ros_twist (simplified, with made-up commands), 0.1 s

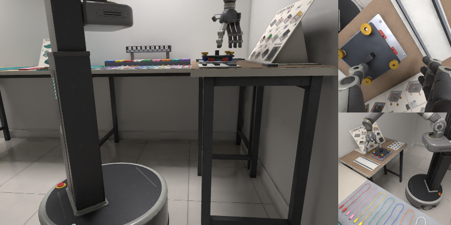R 710 -82 948, 0 0 -100, 97 23 0, 142, tips 0 -84 177, 30 81 178, 0 82 178, -30 81 178. Base. Camera -258 -996 909, 52 82 -26, 84 -54 -2

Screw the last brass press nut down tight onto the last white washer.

twist: {linear: {x: -0.002, y: -0.003, z: 0.002}, angular: {x: 0.00, y: 0.00, z: 0.66}}
gripper: {position: 0.126}
thumb: {thumb_x: 0.000, thumb_y: 0.026, thumb_z: 0.003}
index: {index_x: 0.000, index_y: -0.049, index_z: 0.002}
middle: {middle_x: 0.000, middle_y: -0.043, middle_z: 0.001}
ring: {ring_x: 0.000, ring_y: -0.050, ring_z: 0.001}
cmd_vel: {linear: {x: 0.000, y: 0.000}, angular: {z: 0.00}}
